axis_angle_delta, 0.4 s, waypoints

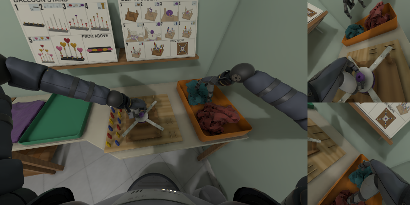R 564 -286 221, 0 1 -100, 95 32 0, 92, tips 15 -7 124, 24 101 125, 6 100 125, -10 40 66, -21 40 60. L 477 76 127, -1 0 -100, -65 76 0, 13, tips 16 -28 124, 15 -66 125, 6 -45 63, -10 -42 57, -22 -42 51. Base. Head 0 49. Camera 129 0 636, 66 0 -75, 0 -100 0

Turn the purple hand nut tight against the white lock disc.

right position: 0.0 0.0 0.0; rotation: -0.70 0.09 -0.71 0.7; gripper: 9.3; thumb: -0.1 0.0 0.0; middle: 0.0 0.0 0.0; little: -0.1 0.0 0.0
left position: 0.1 -0.1 0.2; rotation: -0.02 -0.01 -1.00 11.5; gripper: 0.0; thumb: 0.0 -1.3 -0.4; index: 0.2 1.3 -0.3; middle: 0.0 0.1 0.0; ring: 0.1 0.1 0.1; little: 0.0 0.0 0.0
base: 0.0 0.0 0.0
